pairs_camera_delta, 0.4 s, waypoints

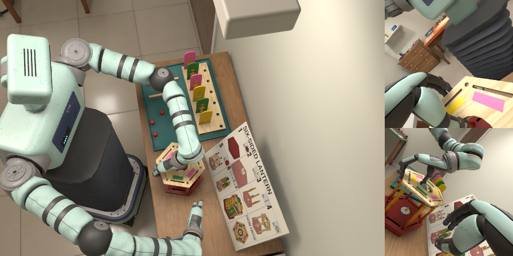R 11 297 1221, 3 7 100, 29 -95 6, 25, tips 13 21 104, 18 58 105, 3 59 105. L -101 161 1307, -1 36 93, 93 -34 15, 49, tips 13 -7 105, 20 -68 105, 5 -68 105. Base. Camera 1439, 2 -39 -92

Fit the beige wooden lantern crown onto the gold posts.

R: position x=+0 y=+0 z=+0 grip=+1 thumb thumb_x=+0 thumb_y=+0 thumb_z=+0 index index_x=+0 index_y=+0 index_z=+0 middle middle_x=+0 middle_y=+0 middle_z=+0 | L: position x=+1 y=+1 z=+5 rotation rx=-0.8 ry=-0.3 rz=+0.1 grip=-15 thumb thumb_x=+1 thumb_y=-19 thumb_z=-2 index index_x=-1 index_y=+9 index_z=-1 middle middle_x=+0 middle_y=+8 middle_z=-2 | base forward=+0 left=+0 turn_left=+0.0
